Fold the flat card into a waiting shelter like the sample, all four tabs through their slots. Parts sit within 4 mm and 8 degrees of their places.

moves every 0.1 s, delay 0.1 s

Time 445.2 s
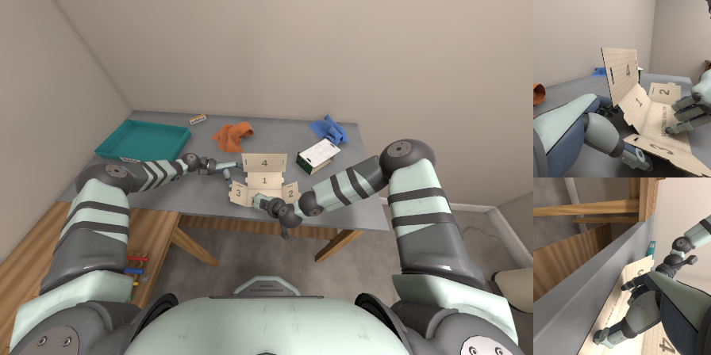C555 R496654332511576564402499519054t513493603i513581606m505537562r492534555e569569310 L473647349561564453431513428081t512511603i518411604m503410605r489410602e410577303 E500555

L517492483500501501500
L518495486i499500500
L517497490
Ri503498501 L513498494
L509499496
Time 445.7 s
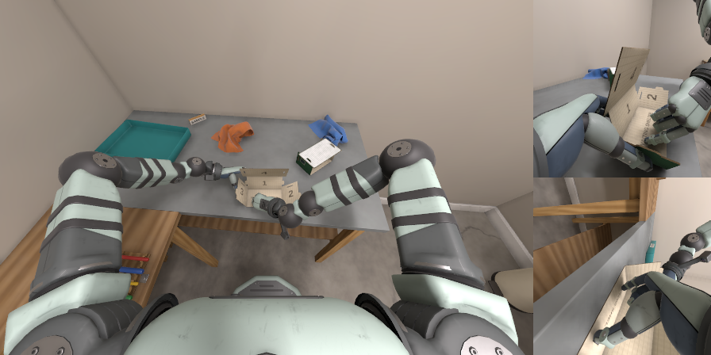C555 R496654332511576564402499519054t513493603i513581606m505537562r492534555e569569310 L481645342560564453431512429081t512511603i517410604m503410605r489410602e412571304 E500555

Ri503497501 L505499496t501500500i501501500
L502499496
Lt503498501
L502499497i502501500
Ri503498501 Lt503493502i501504502m500501500r500501500
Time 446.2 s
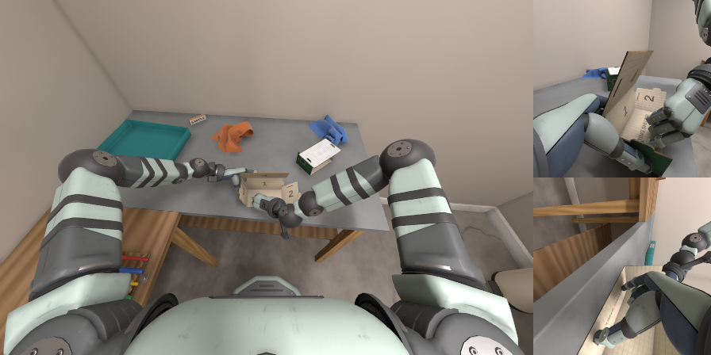C555 R496654332511576564402499519054t513493603i513581606m505537562r492534555e570569310 L482645341560564453431512429081t511512603i517410604m503410605r489410602e412570304 E500555

Ri503498500 Lt502498501i501506502m500504500r500505500
Ri503499500 Lm500508500r500508500
Li500503501m500510500r500510500
Li500502500m500506500r500506500
Lt501495501i500504501m500498500
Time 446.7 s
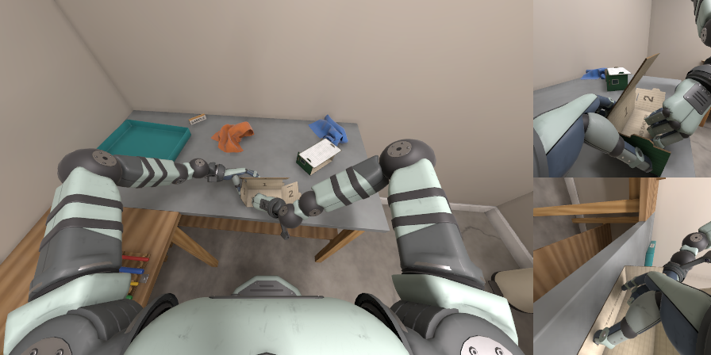C555 R496654332511576564402499519054t513493603i513581605m505537562r492534555e569569310 L483644341560564452431512429081t512510603i517414605m503419605r489419602e412570304 E500555

Ri503497501 Lt501492502i500506501m500496500
Lm500497500
Lt500492502i500508501m500503500r500503500
Ri503496501 Li500508501
Lr500503500
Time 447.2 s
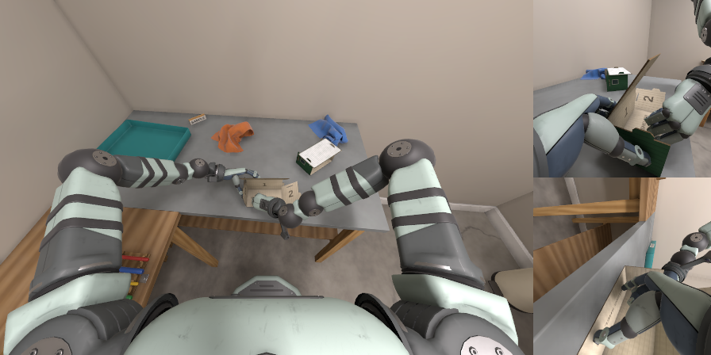C555 R495654332511576564402499519054t513493603i513581605m505537562r492534555e569569310 L483644341560564452431512429075t512505605i517417605m503418605r489422602e412570304 E500555

Li500508501
Ri503495501 Lm500501500
Lr500501500
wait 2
Ri503495502
Ri503494502
hold
